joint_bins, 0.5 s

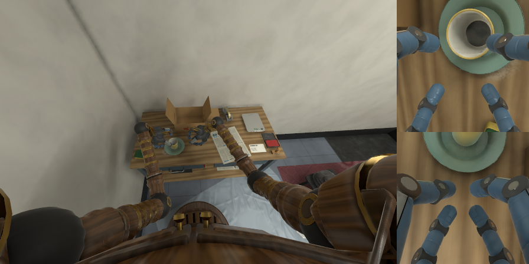R joints 33 21 -55 83 52 -78 58, 656 6 99, 4 62 -79, 80 -50 -34, 32, tips 0 -26 179, 26 0 179, 0 26 179, -26 0 179. L joints -51 14 66 101 9 -95 30, 658 204 126, 28 -29 -92, -72 -70 1, 86, tips 0 53 179, 52 0 179, 0 -53 178, -53 0 178. Torso joints 521. Camera 108 -6 995, 57 -4 -82, -7 -100 0

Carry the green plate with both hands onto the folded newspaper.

110 130 132 113 132 145 144 43 128 128 128 128 128 128 128 128 128 128 128 128 206 167 124 64 131 90 73 61 128 114 128 114 128 128 128 141 128 141 128 128 128
